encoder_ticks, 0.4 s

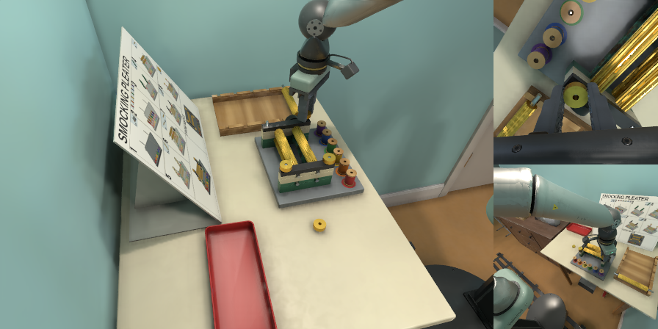R joints 52 36 17 90 -12 56 -164, 476 -359 105, 0 0 -100, 72 69 0, 24. Torso joints 458. Camera 761 275 612, -15 -69 -71, -98 22 -1
2635,2452,2247,3071,1907,2689,180,24,458

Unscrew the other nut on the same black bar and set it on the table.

2639,2450,2253,3070,1905,2694,154,0,458
